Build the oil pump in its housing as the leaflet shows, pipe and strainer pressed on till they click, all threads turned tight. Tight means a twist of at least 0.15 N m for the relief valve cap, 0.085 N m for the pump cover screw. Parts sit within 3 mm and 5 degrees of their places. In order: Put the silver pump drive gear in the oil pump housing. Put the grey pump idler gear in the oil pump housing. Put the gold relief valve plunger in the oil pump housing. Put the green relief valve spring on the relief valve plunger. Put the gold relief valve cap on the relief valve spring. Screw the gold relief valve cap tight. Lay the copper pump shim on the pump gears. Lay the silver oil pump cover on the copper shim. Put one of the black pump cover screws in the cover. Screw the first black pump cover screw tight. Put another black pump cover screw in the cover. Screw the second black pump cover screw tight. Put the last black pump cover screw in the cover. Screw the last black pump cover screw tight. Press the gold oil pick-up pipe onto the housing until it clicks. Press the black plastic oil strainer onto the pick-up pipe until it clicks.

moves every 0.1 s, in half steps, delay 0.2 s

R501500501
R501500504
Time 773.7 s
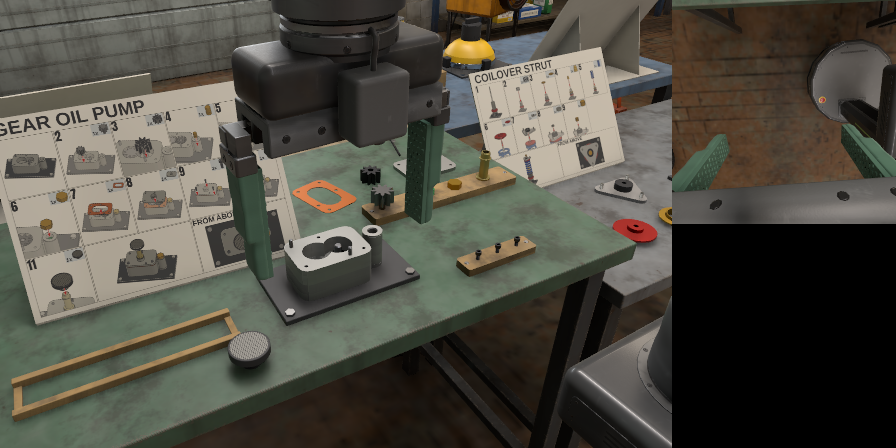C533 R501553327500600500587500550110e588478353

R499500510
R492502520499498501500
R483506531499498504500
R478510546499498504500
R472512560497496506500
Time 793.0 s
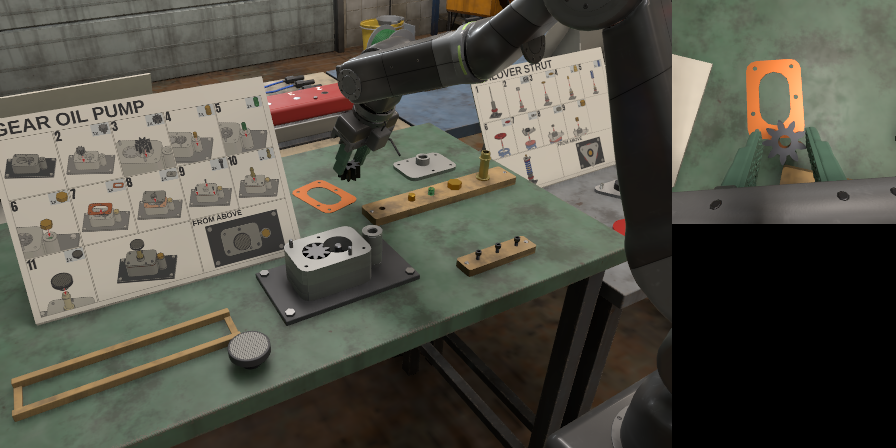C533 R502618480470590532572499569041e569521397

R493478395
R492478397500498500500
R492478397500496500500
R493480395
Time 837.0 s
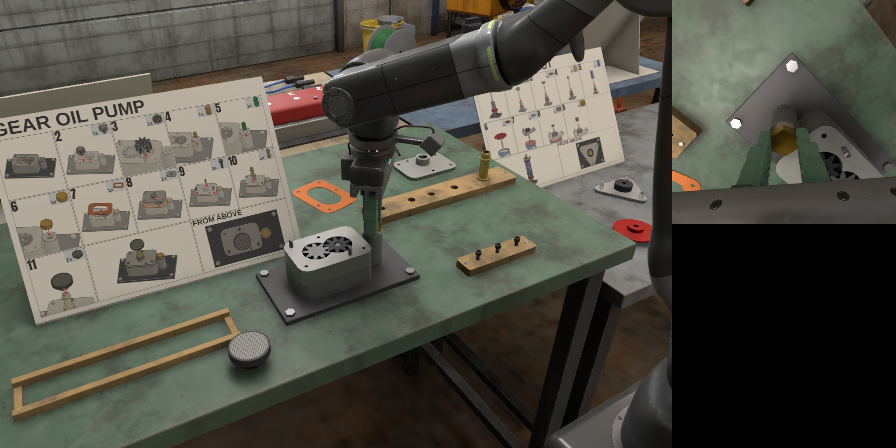C533 R512620435500600500477500403024e572516382

R500498500500490500500
R501498501500452500500
R503498500500412500500
R503498500500392500500
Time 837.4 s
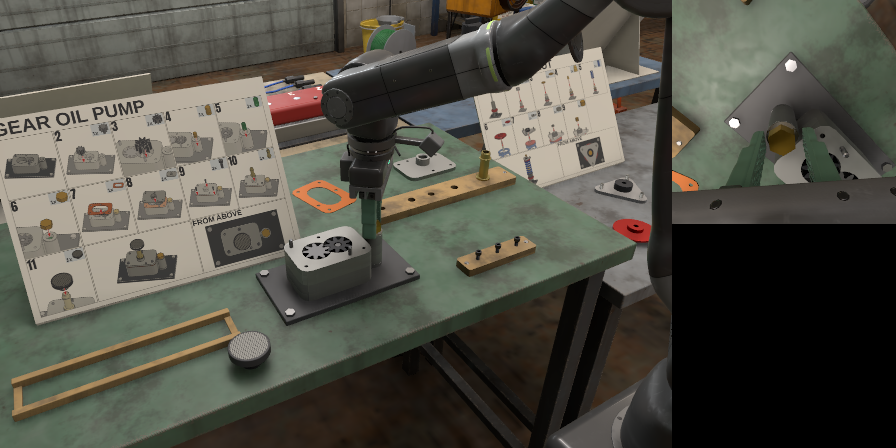C533 R511621435500600500484500401036e572516382

R501498499500388500500
R501498499500388500500
R501498499500388500500
R503498500499386501500
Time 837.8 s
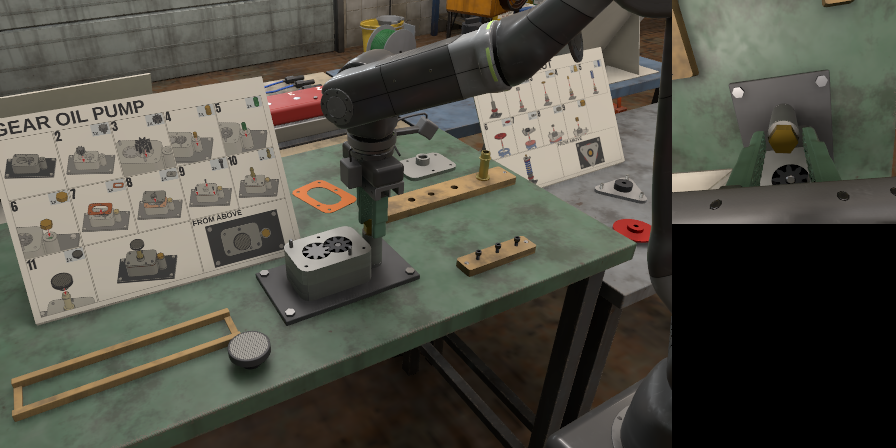C533 R511621435501600500559500419036e572516382

R503500500499386501500
R503500500500388500500
R501498499500388500500
R501498499500388500500
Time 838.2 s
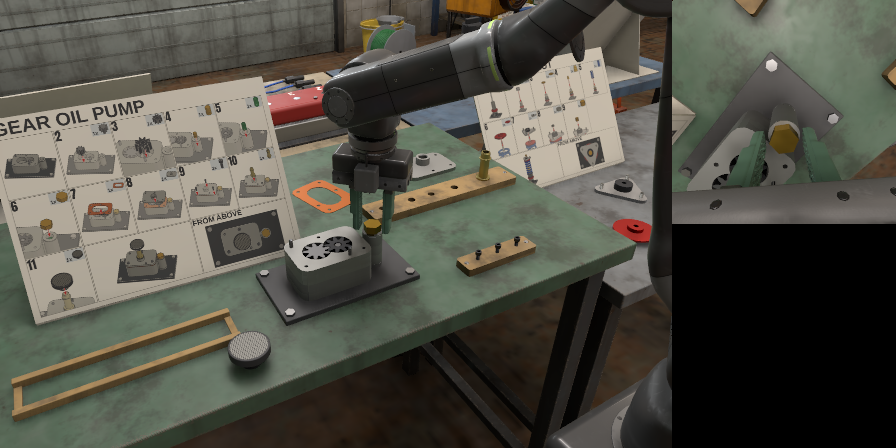C533 R511621435500600500599500490036e572516382

R503498500500388500500
R503500500500388500500
R500498500500388500500
R501498499500388500500
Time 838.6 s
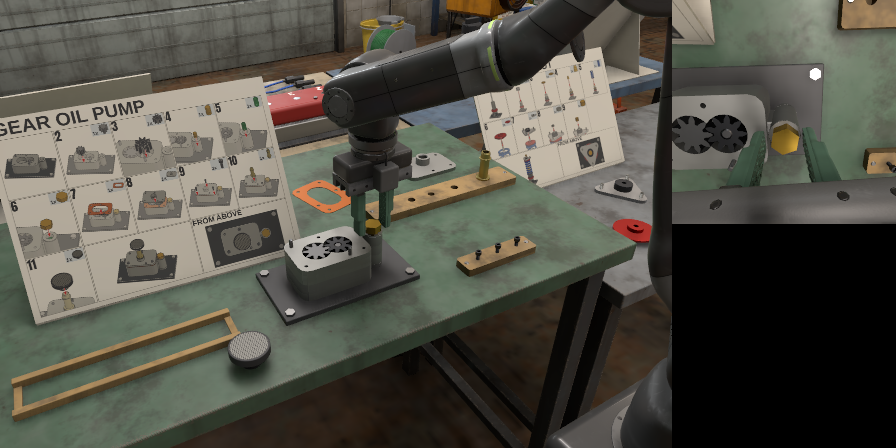C533 R511621435500600500581500559036e572516382

R501498499500386500500
R503500500500386500500
R503500500500388500500
R501498499500388500500
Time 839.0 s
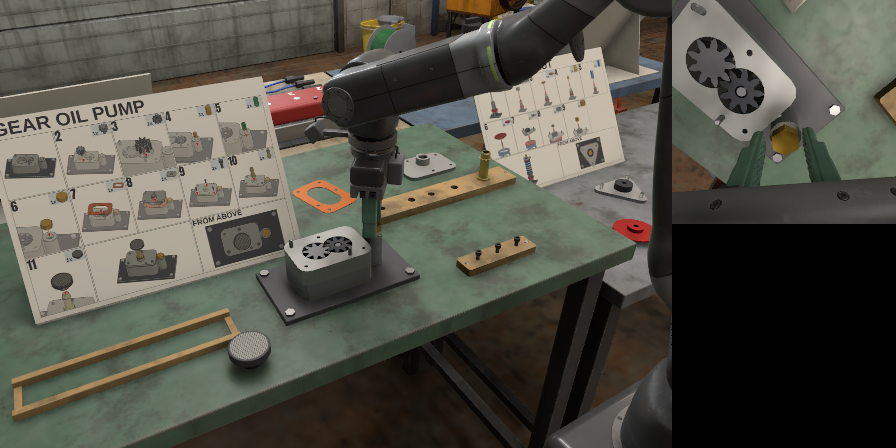C533 R511620435500600500499500600036e572516382

R501498499500396500482
R501498499500434500500
hold
R503498500501496501500
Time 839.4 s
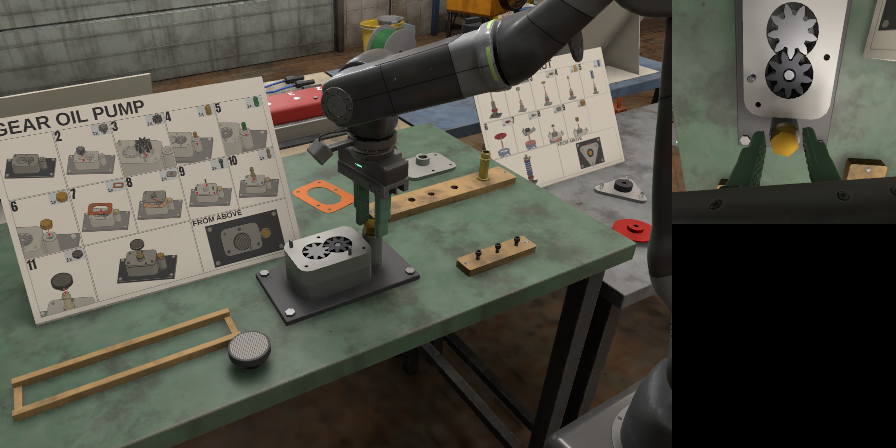C533 R511621435500600499430501571036e572516382

hold
hold
R503500500500508500493
R503500500500548500504
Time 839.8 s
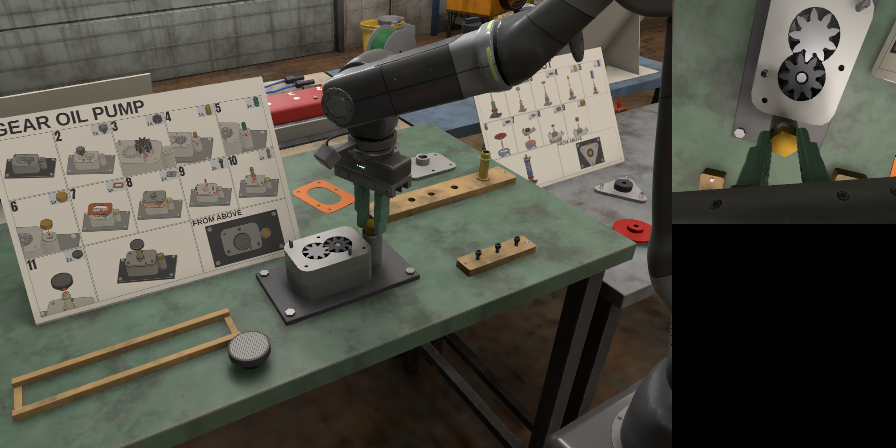C533 R511621435500600500427500568024e572516382

R503500500500590500500
R503500500500612500500
R504500499500616500500
R504500499500616500500
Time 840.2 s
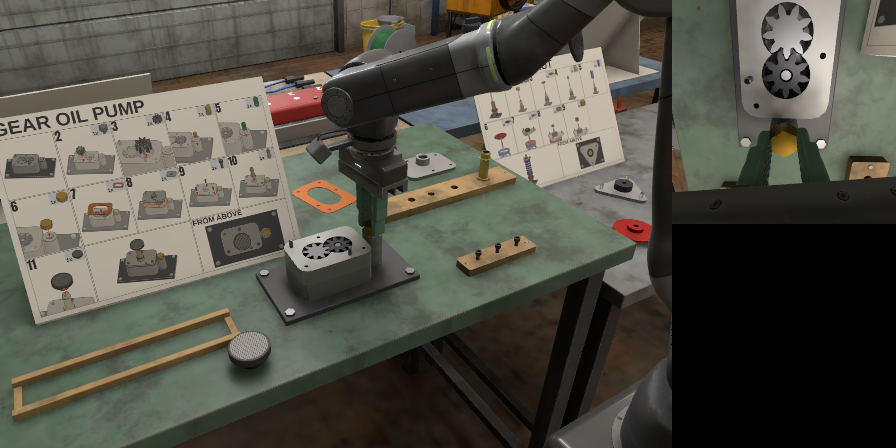C533 R511621435500600500463500593023e572516382

R504500499500616500500
R503500497500614500500
R504500496500614500500
R504500496500616500500
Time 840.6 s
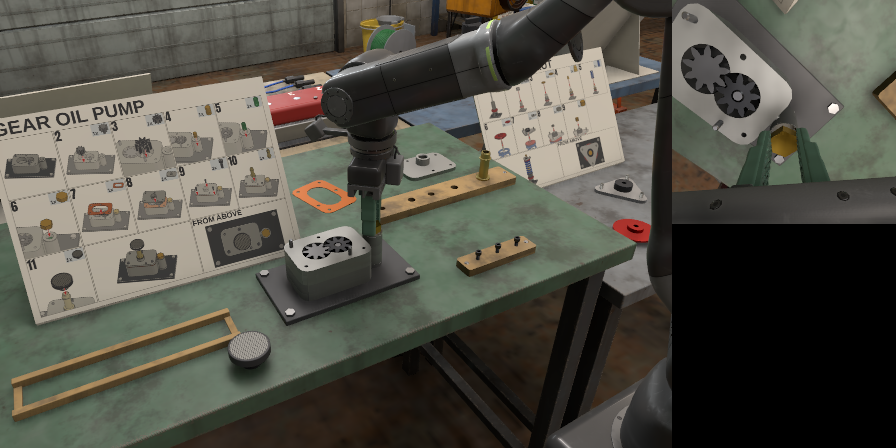C533 R511621435500600500546500589024e572516382

R503500494500616500500
R503500494500616500500
R503500494500616500500
R501500496500614500500
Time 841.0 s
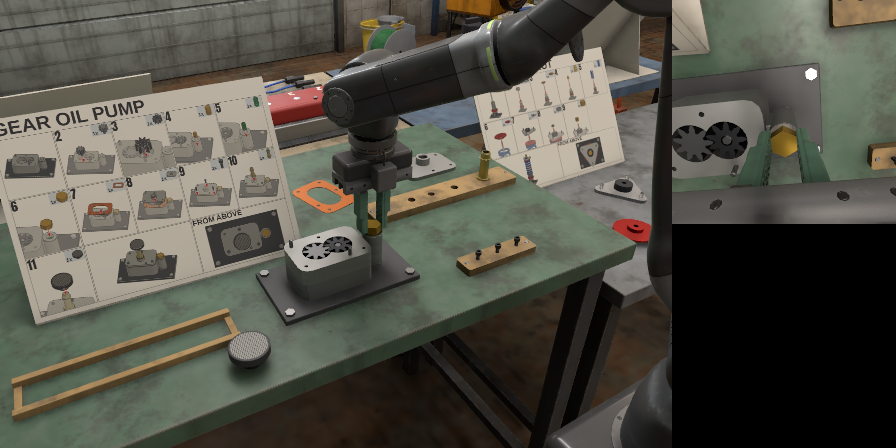C533 R511621435500600500597500523024e572516382

R500500494499614501500
R500500494499616501500
R500500494499608501500
R499500496499568501500
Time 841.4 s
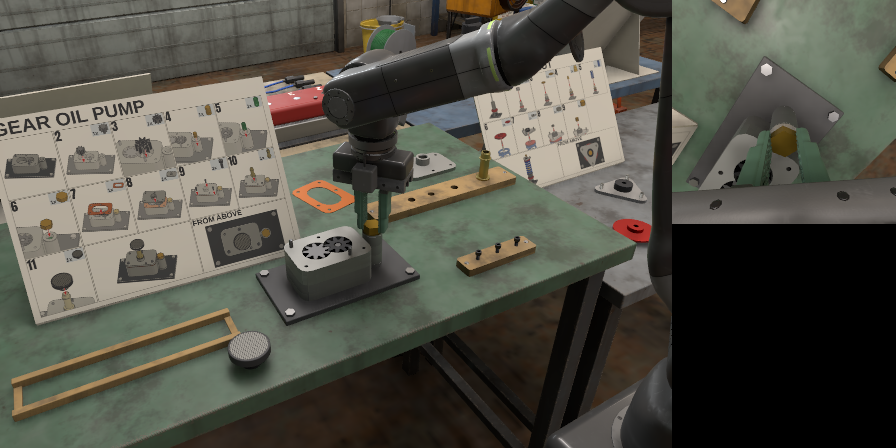C533 R512621435500600500581500442024e572516382

R499500496500528500500
R500500497500508500490
hold
hold
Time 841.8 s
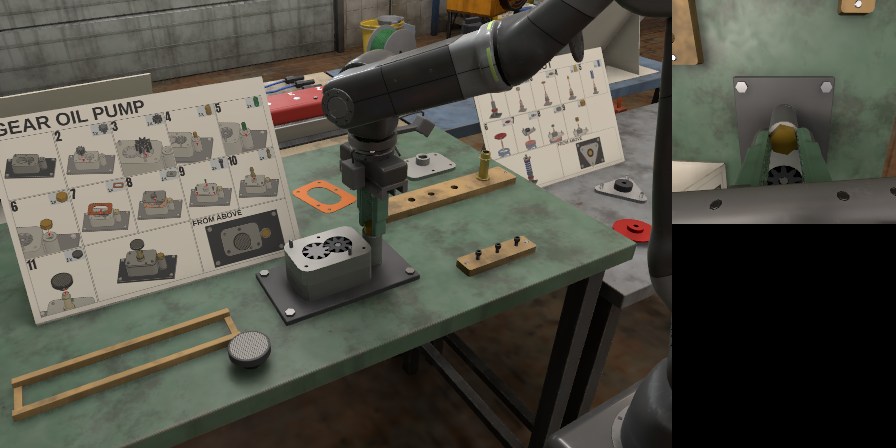C533 R511621435500600500552500415025e572516382

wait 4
R501500499499502501510
hold
hold
hold
R501498499
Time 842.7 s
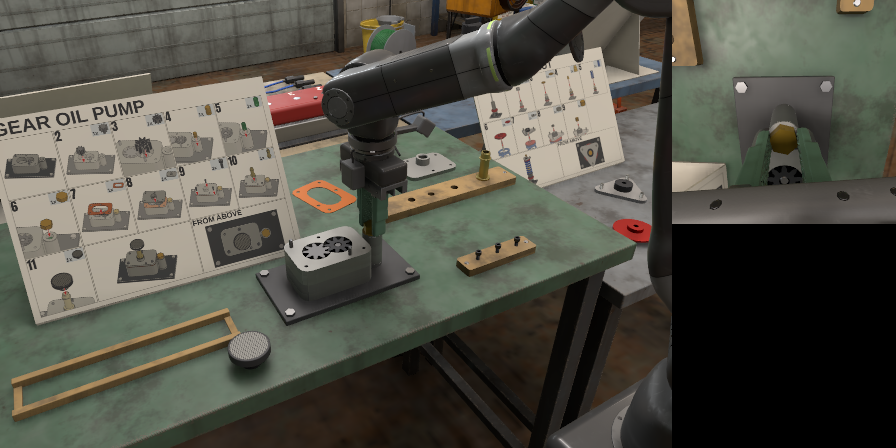C533 R511621435500600500552500414035e572516382

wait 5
R503498500
hold
hold
hold
R497478514500486500500
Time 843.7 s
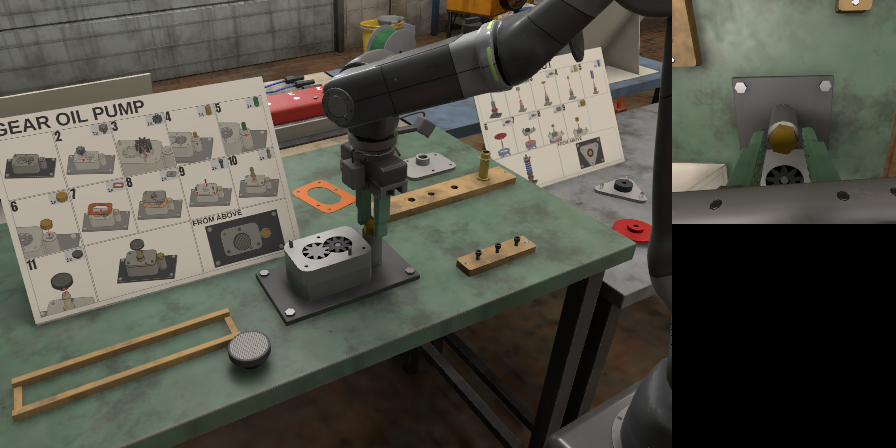C533 R511621435500600500551500414035e572516382

R492458534500470500540
R484466560500446500540
R476484582500426500540
R472502592500418500540
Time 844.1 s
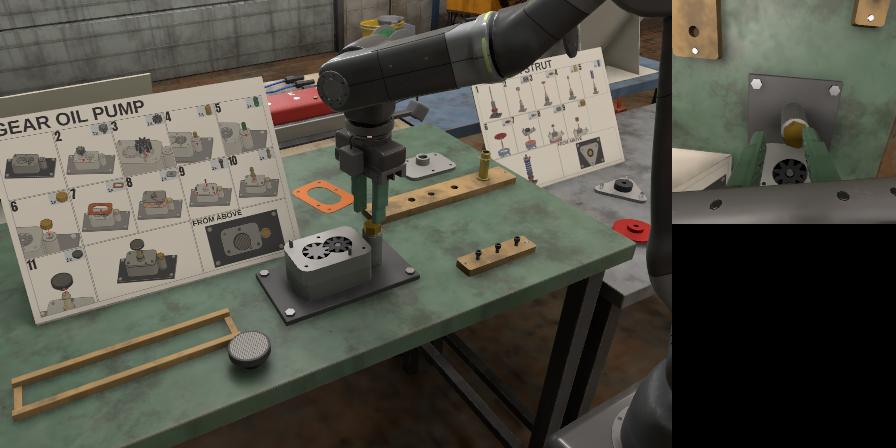C533 R509615442500600500569500428035e571517385

R470508594500416500540
R472512592501416501520
R472514592501416501500
R472516592501414501500
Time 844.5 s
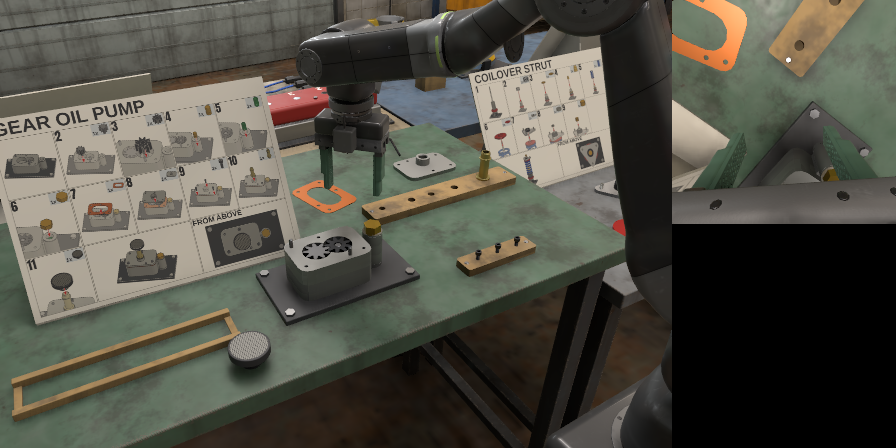C533 R503616462500600499598500481088e561525398

R472520592500416500500
R473532591501418499500
R474546584501424501500
R482556558501444501500
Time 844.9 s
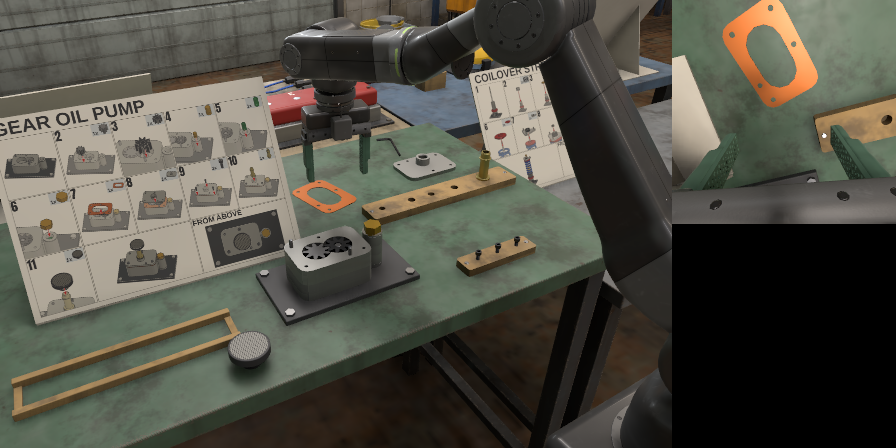C533 R496621482501600499591500542089e551538412

R492556534501466501500
R497534514
R500510503501496501500
R501498499
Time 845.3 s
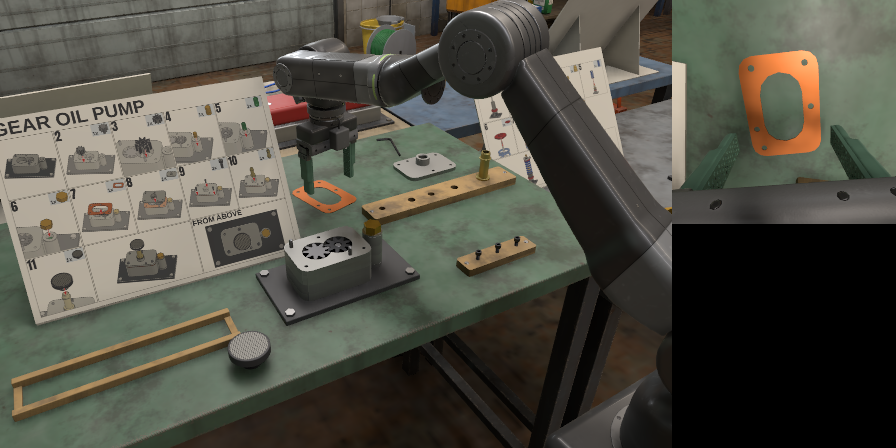C533 R493632491500600499575500566089e546548420

hold
R501502499
R501512499
R503524497
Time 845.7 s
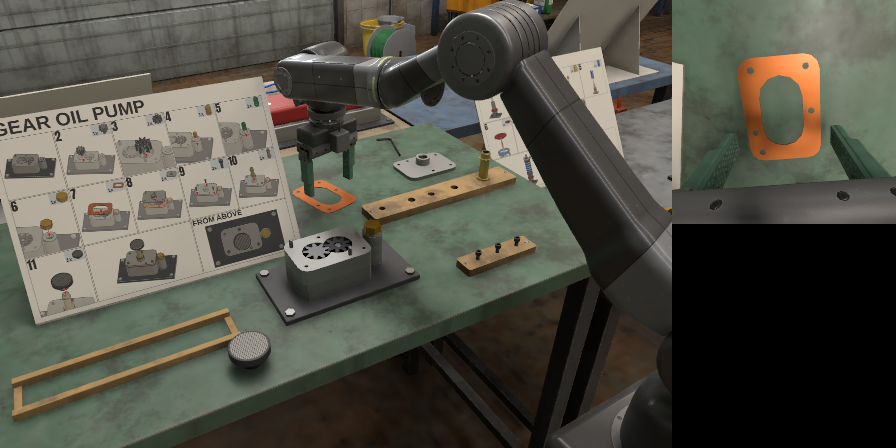C533 R493632491500600500575500567089e546547420

R503528497
R501526499
R501518499
R501510499
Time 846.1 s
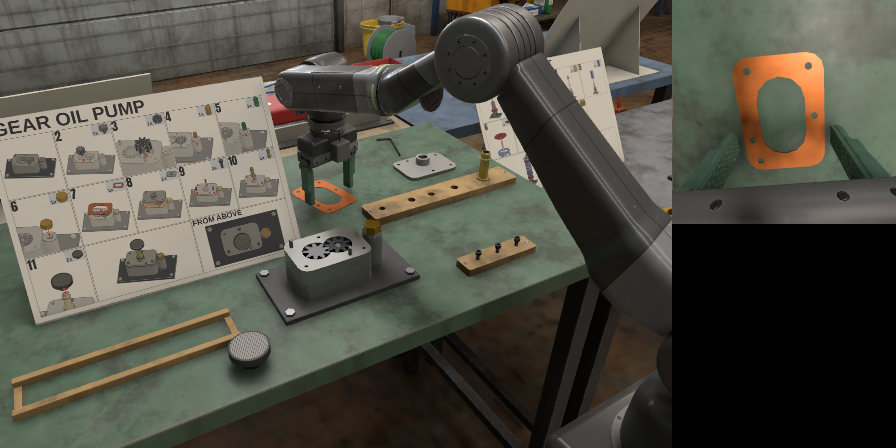C533 R493638491500600500575500567089e546549420

hold
R501500499
R501500499500500500497
hold
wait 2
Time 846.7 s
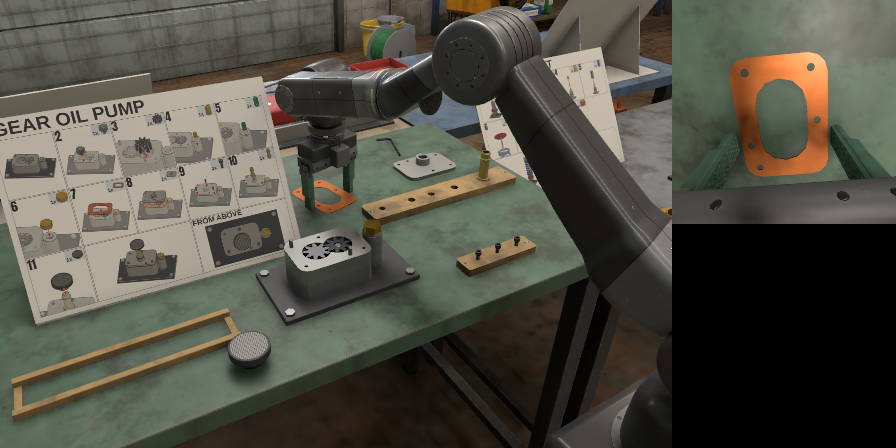C533 R493639491500600500575500567089e545549421

R503500500500500500497
hold
R503500500500500500497
hold
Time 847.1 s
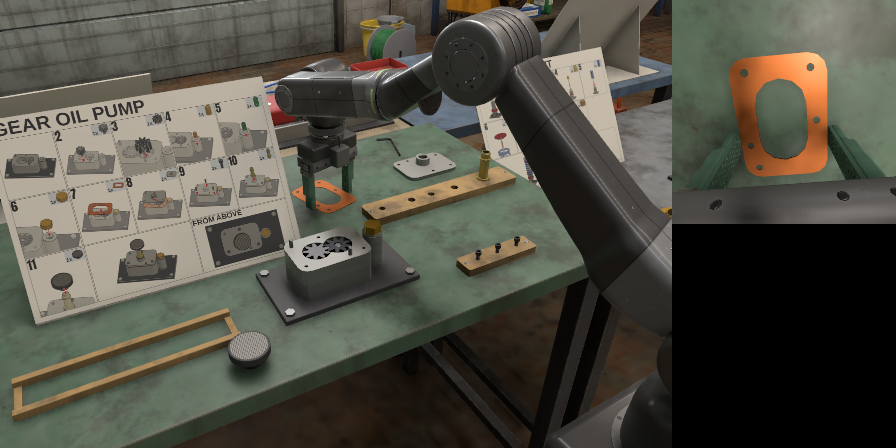C533 R493639491500600500575500567084e545550421

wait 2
R508468489500492500490
R517438471500482500490
R532426444501468501500
R541438423500454500500
R543446410500446500500
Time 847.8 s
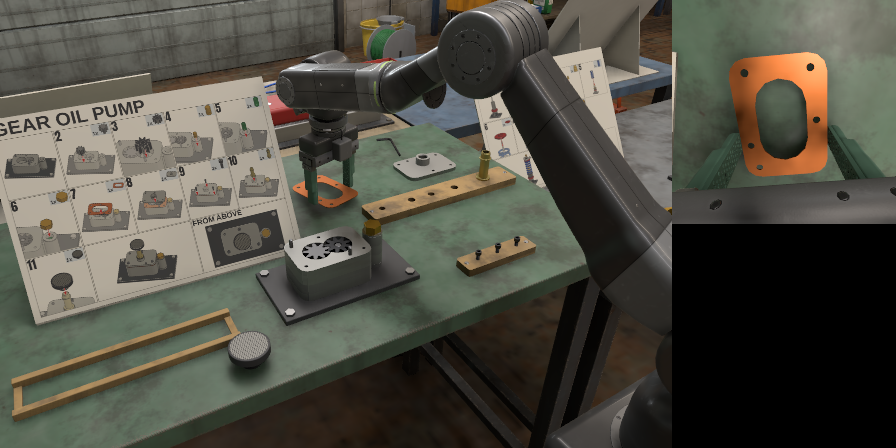C533 R495632487500600500568500573083e550541415

R536450406499444499500
R526450402499442499500
R516450401500440500500
R506448400500440500500
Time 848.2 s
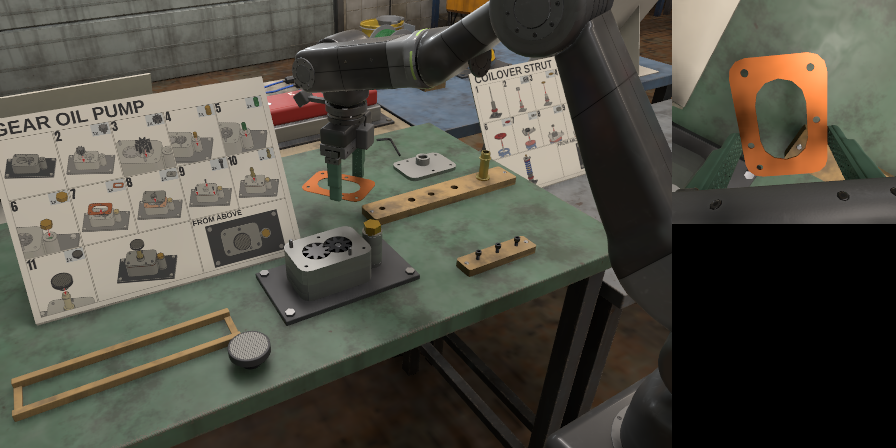C533 R503620468500600500534500594083e560526400

R497448400499442499500
R486450400499444499500
R478458403500444500500
R475488411500450500500
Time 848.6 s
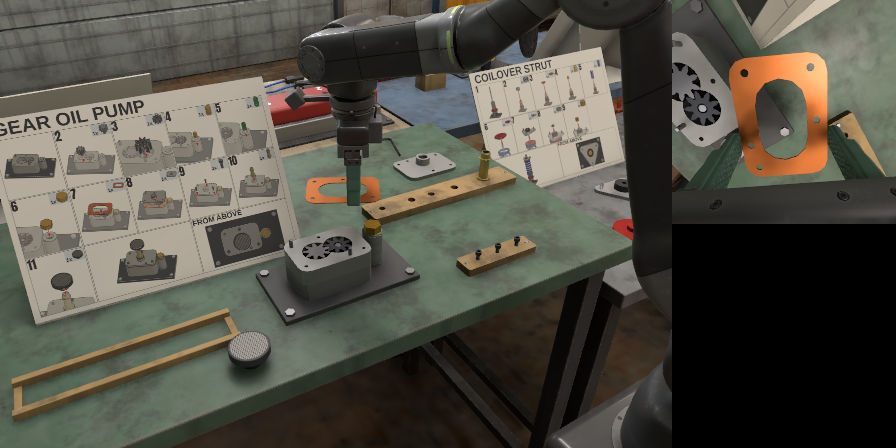C533 R504610446500600500491500600083e568518386

R474522427499458501500
R482552455499474501500
R494562480500488500500
R500542494
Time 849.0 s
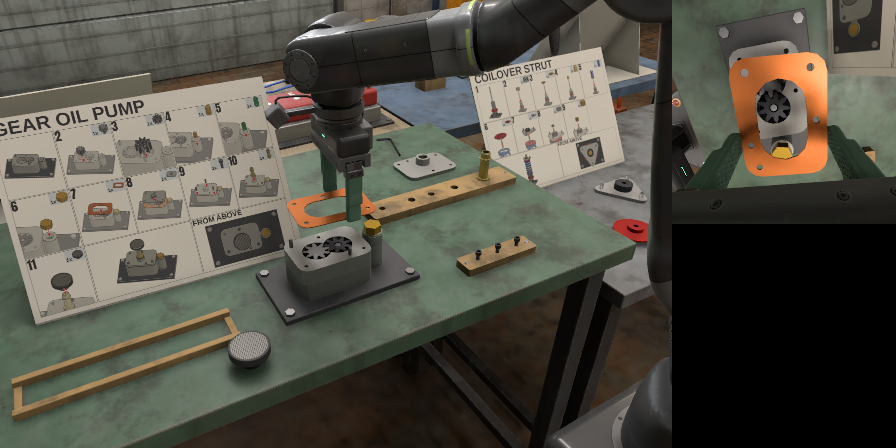C533 R498610429500600500457500590083e568517380

hold
hold
hold
R503504500499500501500
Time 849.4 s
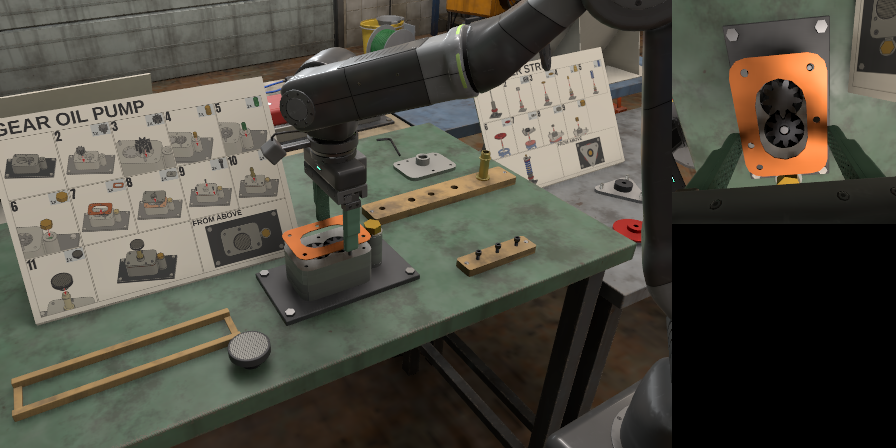C533 R498618428500600500455500589083e566518380

R503512500
R503516500
R503514500
R503514500
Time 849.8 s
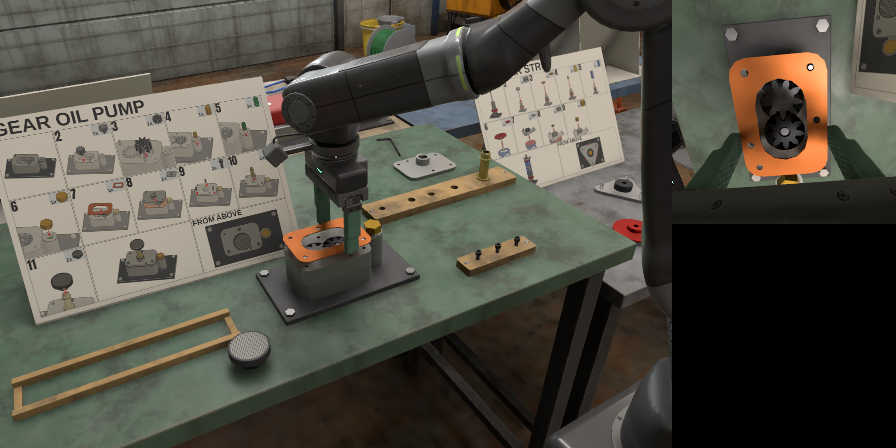C533 R498620428500600500455500589083e565518381

R503514500
hold
R501500499
hold
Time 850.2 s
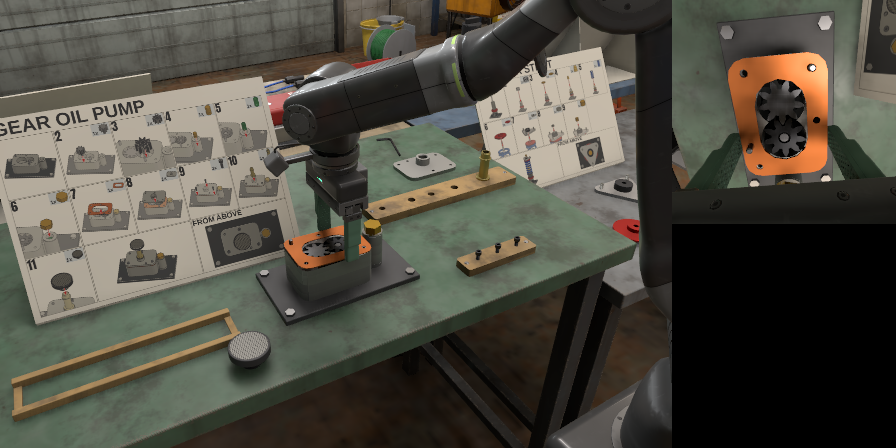C533 R498623428500600500455500589083e564519381

hold
R503498500500500500513
hold
hold
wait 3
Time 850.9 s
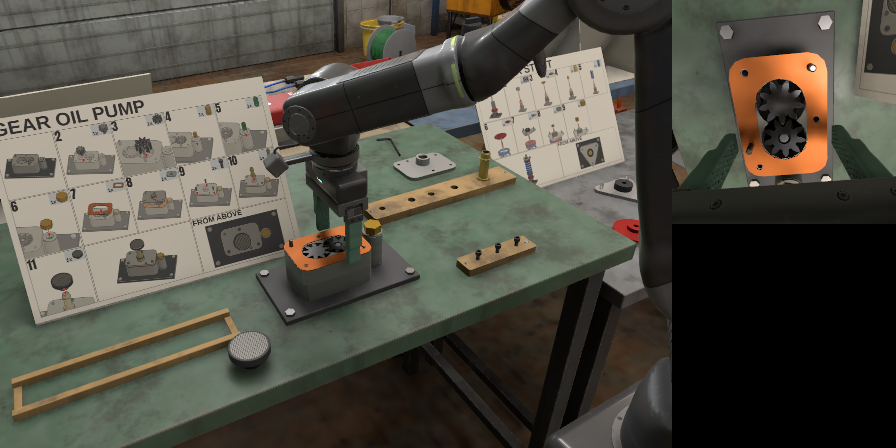C533 R498623428500600500455500589096e564519382

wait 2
R504474504500504500500
R509452514501510501460
R525452544501526501460
R539468572503544500460
R545484591504556501500
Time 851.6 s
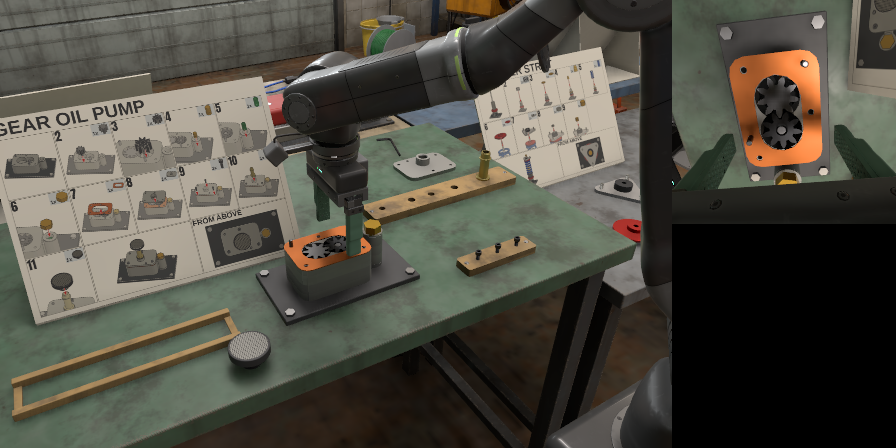C533 R499617430499600500460499592096e567518382

R548494594504558501460
R549500596504558501481
R549500596506558503500
R548502594506560503500
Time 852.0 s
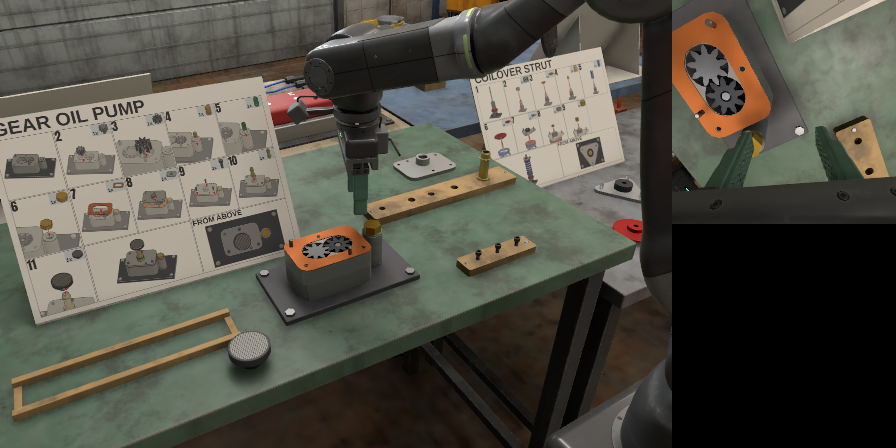C533 R508614450499600503500497600056e569519389

R548502594506560503500
R548504594506558503500
R548502594506558503500
R548502594506558506500
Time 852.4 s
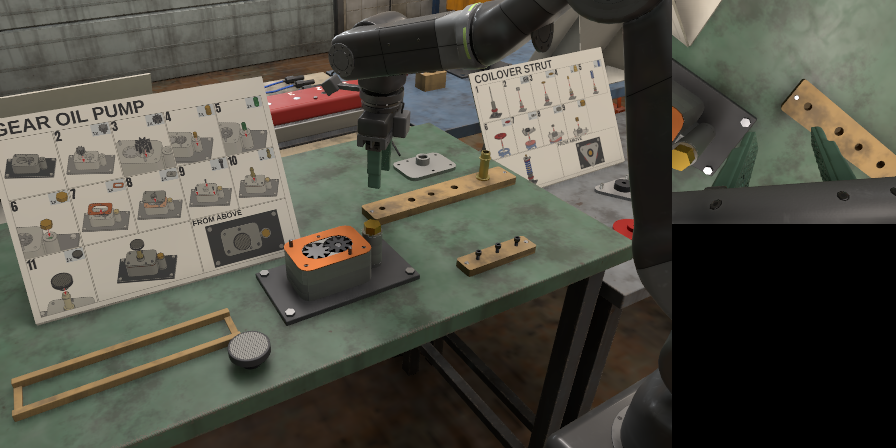C533 R518615470499600506543495590052e570522399

R548500594506558506500
R548500594506558506500
R546504593506558506500
R546506593504558507500
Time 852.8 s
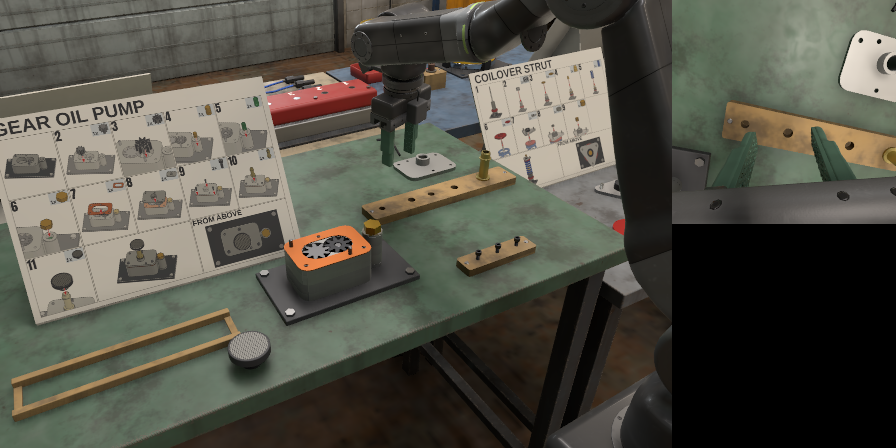C533 R529615491499600510577494563052e570526410

R546510593504556507500
R544522590504554507500
R539536583506548506500
R529548562504534504500
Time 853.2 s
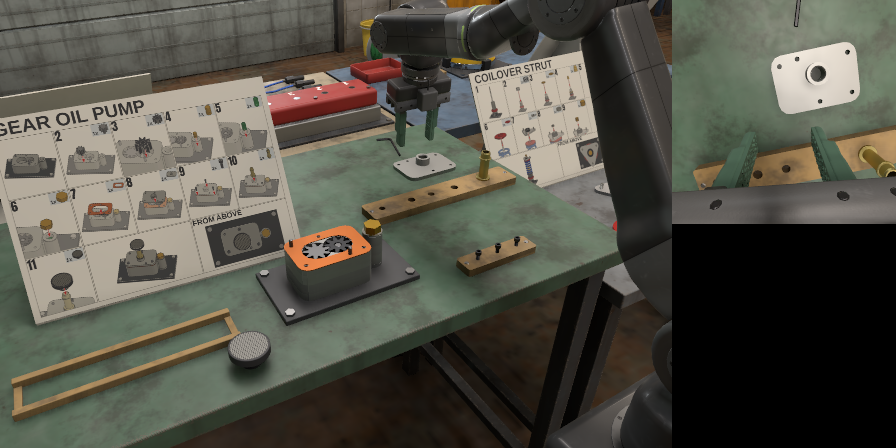C533 R538617511500599513597497525052e571534423

R516550538503520503500
R506532514
R503510503
R501498499
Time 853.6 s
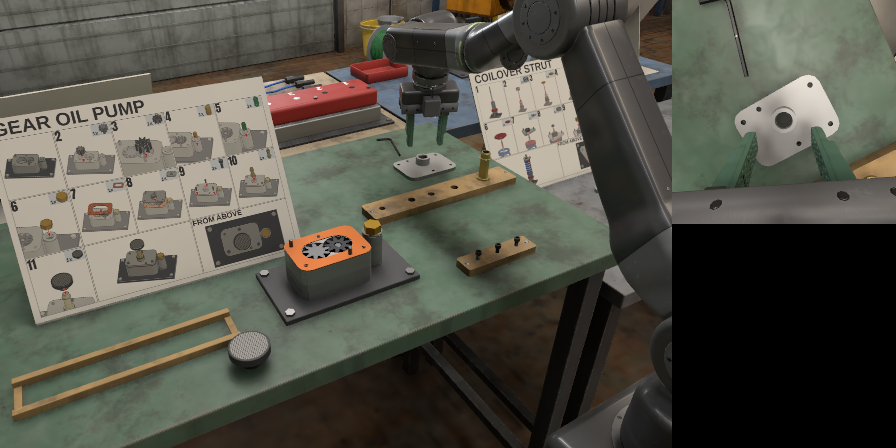C533 R543627523500599514600500502052e571541431

hold
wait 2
R500498497
R499498496
hold
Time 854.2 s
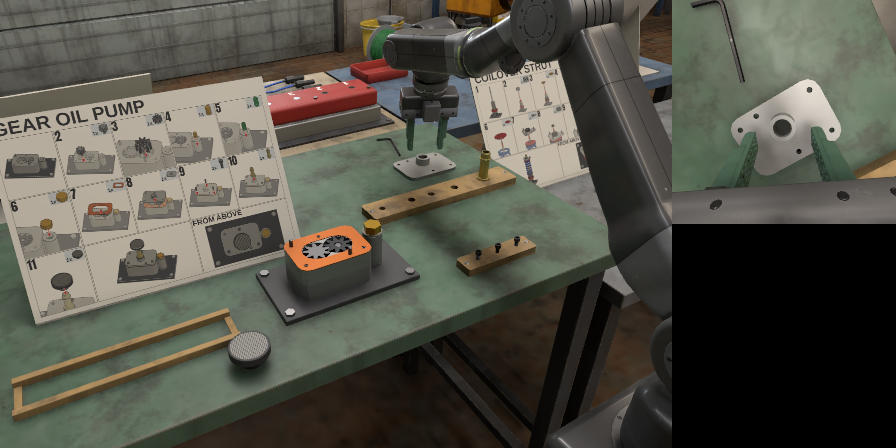C533 R544628524500599515600500503052e571541431

hold
hold
R500516503
R500534506
R500536506
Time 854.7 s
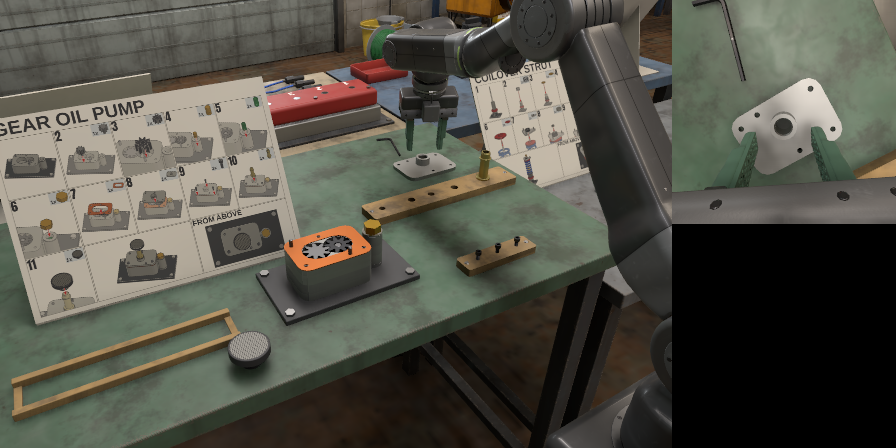C533 R543628523500599515600500503052e571541431

R500526503
R500512500
hold
hold
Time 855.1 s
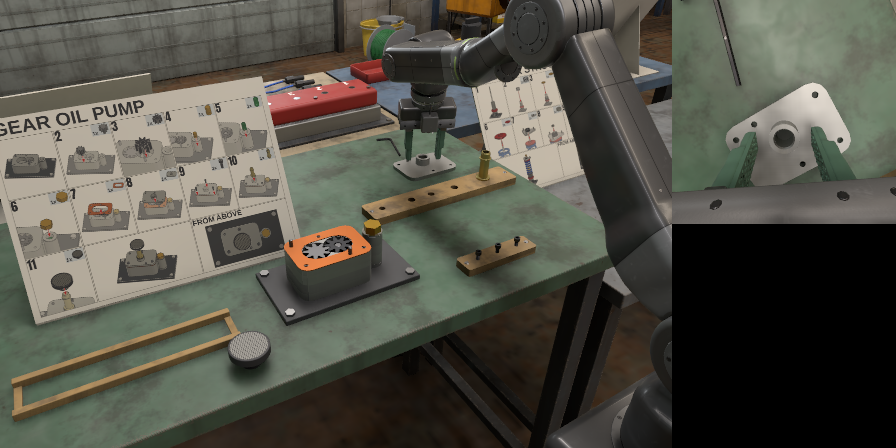C533 R543635525500599515600500503052e569544433

R500498497501500501467
hold
hold
hold
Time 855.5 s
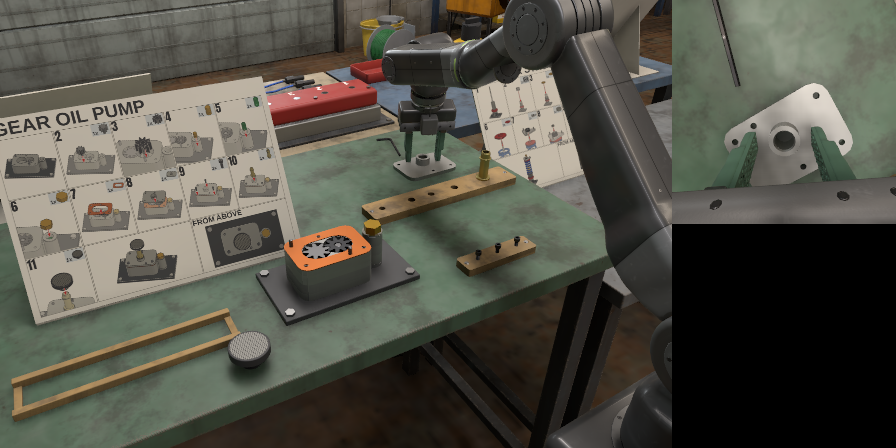C533 R543635525500599515600500503052e569544433

hold
hold
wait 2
R493470482499484499500
R483446461497466494500
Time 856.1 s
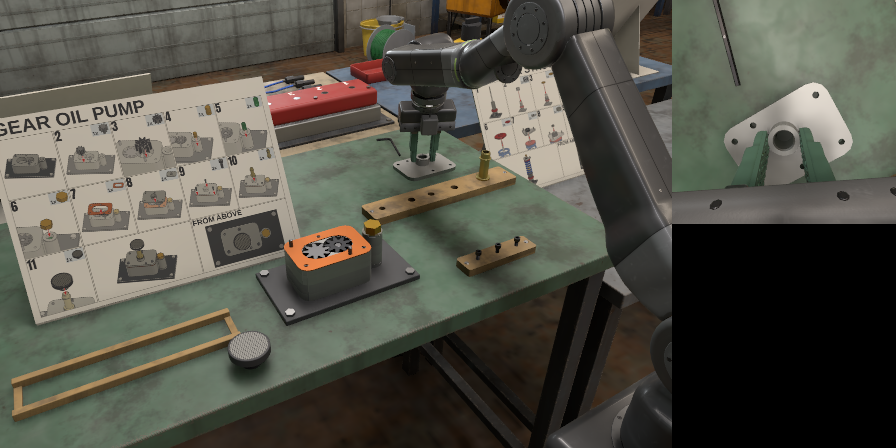C533 R543635524500599515600500503029e569544433

R469438431494444492500
R459452413493426490500
R455462406493418490500
R455470403491416492500
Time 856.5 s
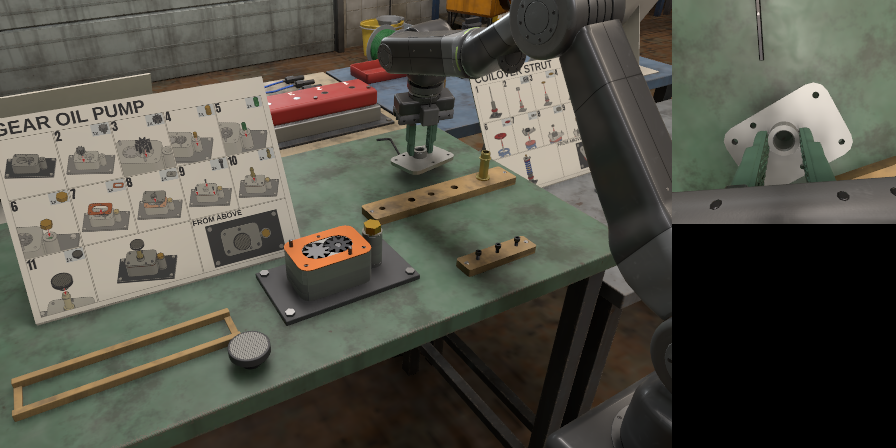C533 R538626514500599512594496533029e569535423

R455472403490414493500
R455472403490414493500
R456472402491414494500
R455472403491414497500
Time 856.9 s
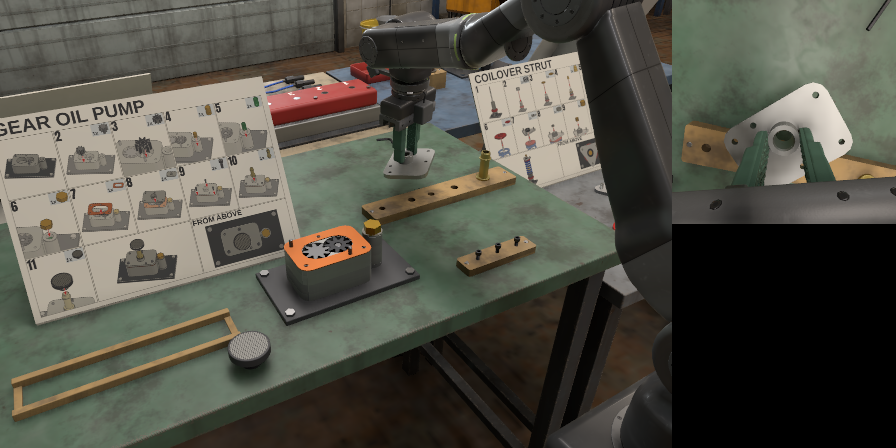C533 R528620494500600506555495583029e568528411

R455472403490414499500
R455474403492414500500
R455474403492414500500
R456472404492414503500
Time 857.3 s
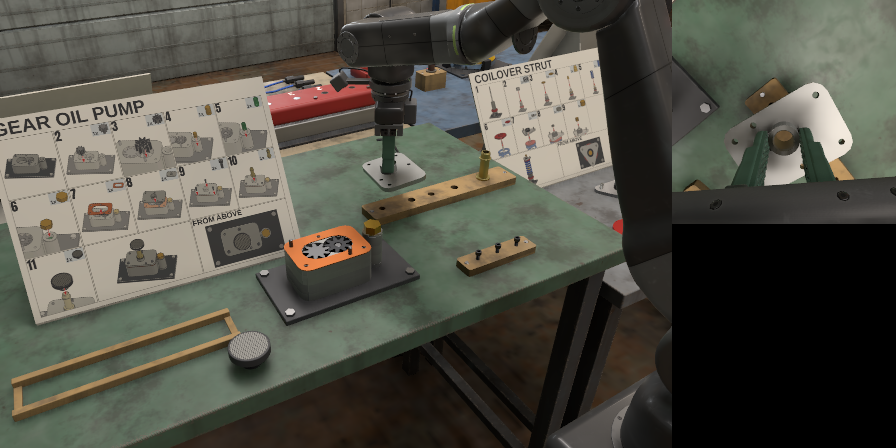C533 R520615476500600500502500600029e568524403

R456472404490414504500
R458472403492414506500
R455474403492414506500
R456476404490416507500
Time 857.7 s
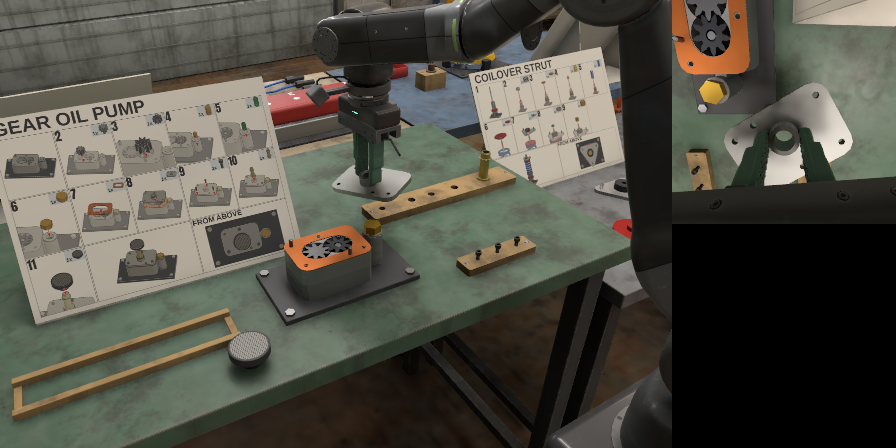C533 R508609452500600493435505576029e568520391

R456488404490416510500
R458504409492420511500
R469528431494438509500
R482544458496462504500
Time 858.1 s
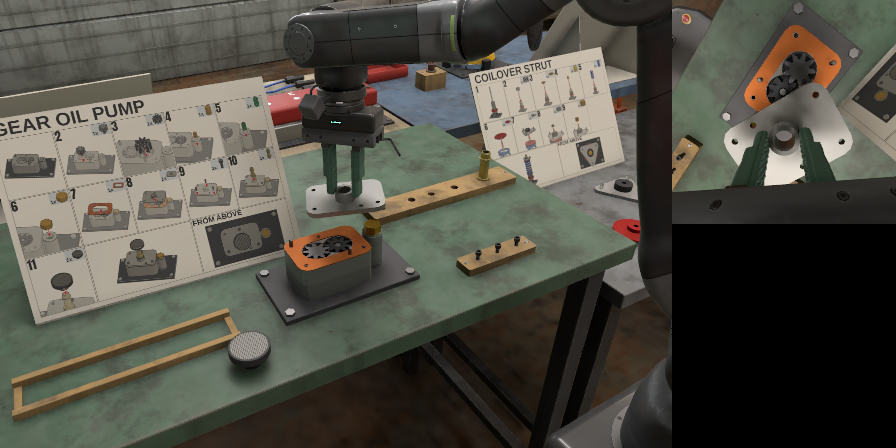C533 R498606432500599487403503522029e567518383

R494532480497482503500
R500510494
hold
hold
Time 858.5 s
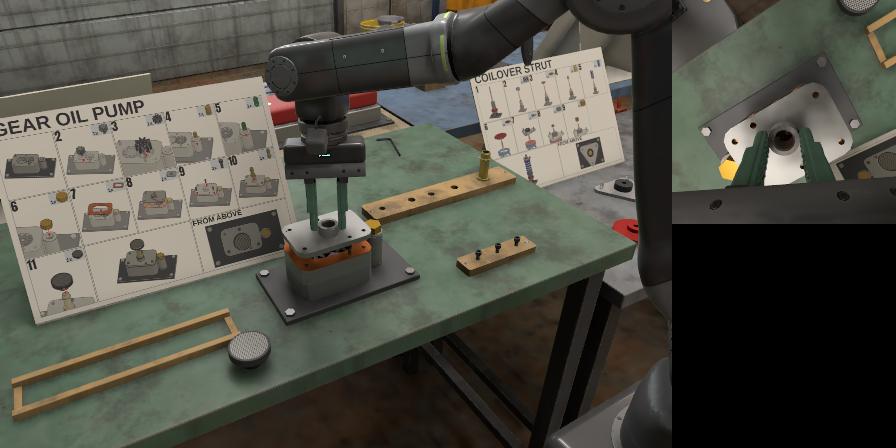C533 R494613424501599485400500497029e564519383

hold
hold
R504496501
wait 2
R503498500
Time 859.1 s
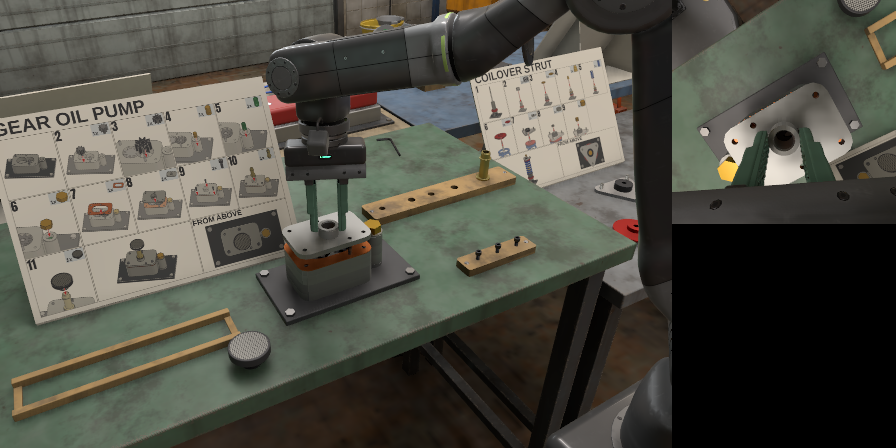C533 R495613424501599485400500497029e564519383

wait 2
R503504500
R503512500
R501514501
R501512501
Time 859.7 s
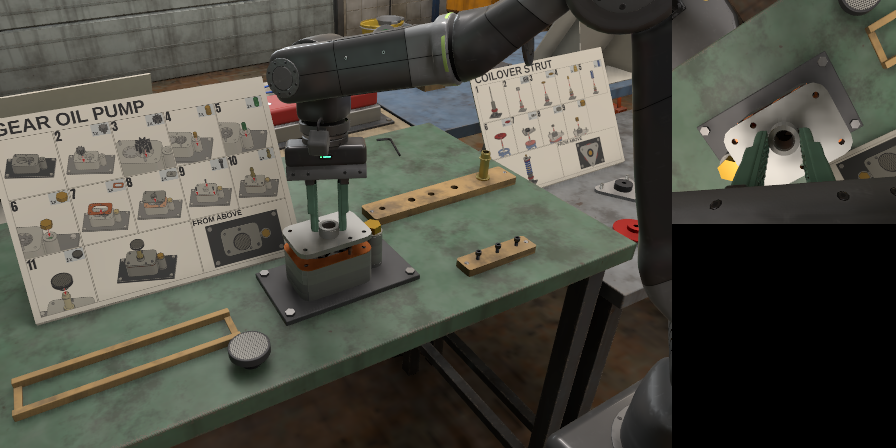C533 R495614424501599485400500497029e564519383

R503514500
R504512499
R503506500
R503500500
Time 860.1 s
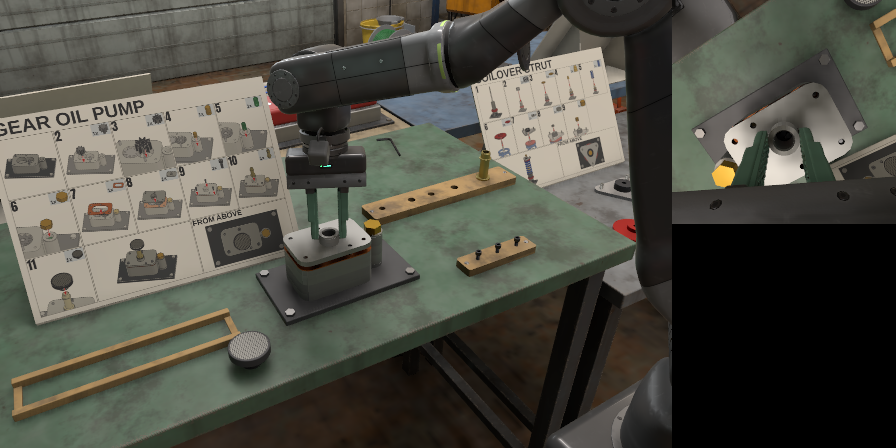C533 R495617424501599485400500497029e563520384

hold
hold
R503498500500500500512
hold
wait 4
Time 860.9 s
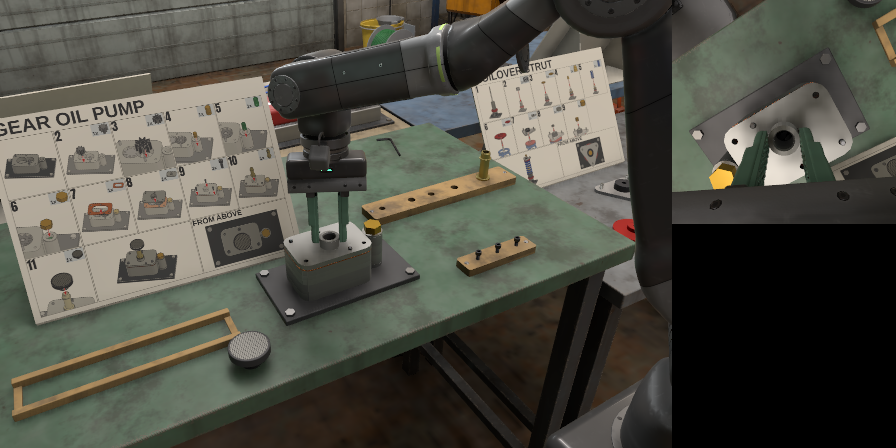C533 R495618424500599485400500497038e562520384

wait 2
R518480501500502500500
R538462504503506500485
R565466510506508500500
R588486513507510498500
